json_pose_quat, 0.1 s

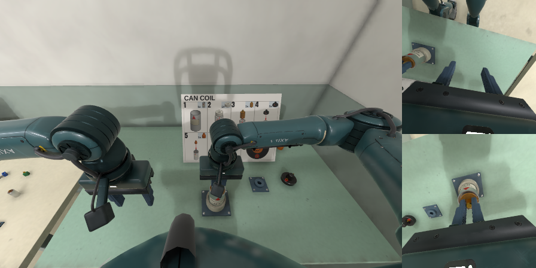R 337 -84 923, 0 0 -100, 9 100 0, 13. L 280 129 1002, 0 0 -100, 8 100 0, 60. Base. Camera 113 -9 1344, 74 -8 -67, -10 -99 0
{"right": {"position": [0.337, -0.084, 0.923], "rotation": [0.001, -0.043, -0.999, -0.001], "gripper": 0.013}, "left": {"position": [0.280, 0.129, 1.002], "rotation": [0.001, -0.041, -0.999, 0.001], "gripper": 0.060}, "base": [0.000, 0.000, 0.000]}

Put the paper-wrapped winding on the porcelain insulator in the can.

{"right": {"position": [0.337, -0.084, 0.919], "rotation": [0.000, -0.043, -0.999, -0.001], "gripper": 0.008}}
